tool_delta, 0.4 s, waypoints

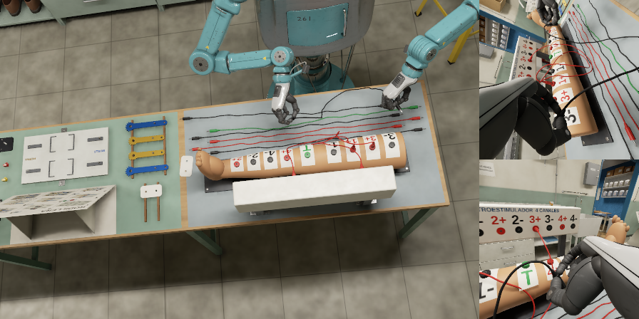R -30 1629 669, 41 75 -52, -63 -18 -75, 2, tips 18 33 107, 19 55 109, 7 44 66. L 319 1607 691, 20 91 -35, 88 -1 48, 1, tips 17 -35 106, 19 -57 107, 7 -44 66. Base. Camera 1808, -12 94 31, 99 13 0

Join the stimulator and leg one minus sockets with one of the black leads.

R564488512493527520498t500503498i500494497m500500500 L475464463513501526499t500497499i500503498m500500500 B500500500
